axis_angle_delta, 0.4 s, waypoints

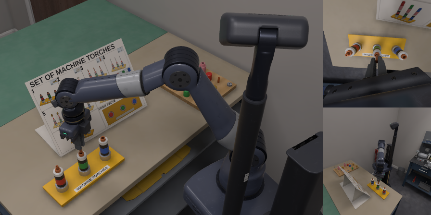R 388 428 159, 1 0 -100, 57 -82 0, 8. Base. Camera -514 693 1147, 62 -40 -67, -54 -84 0

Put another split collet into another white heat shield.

position: 0.0 0.0 -1.0; gripper: 0.0
base: 0.0 0.0 0.0
